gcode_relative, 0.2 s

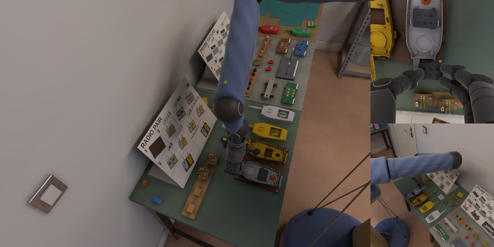R 578 -106 80, 1 -1 -100, 18 98 -1, 30, tips 0 -28 176, 15 25 178, -15 25 178. Base. Camera 541 371 979, 26 -57 -78, -96 -24 -15

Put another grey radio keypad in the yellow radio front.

G91 G1 X-40.1 Y-34.5 Z0.1 A0.4 B-0.1 C0.0 S15.4
